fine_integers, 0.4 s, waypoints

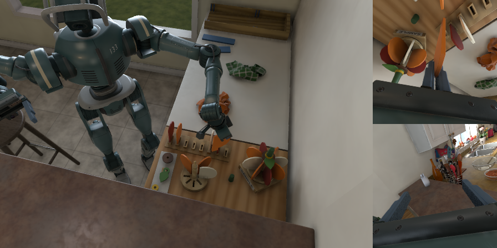R 399 -333 1367, 99 7 -9, 6 -99 -15, 110. L 577 319 1050, 9 39 -92, -97 23 0, 5. Base. Camera 1001 -129 1967, -50 30 -81, 52 85 0
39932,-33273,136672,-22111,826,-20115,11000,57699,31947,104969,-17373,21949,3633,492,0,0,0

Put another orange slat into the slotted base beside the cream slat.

39924,-33259,136682,-22111,825,-20113,11000,60365,27430,107006,-11885,24900,2435,0,-11,0,3
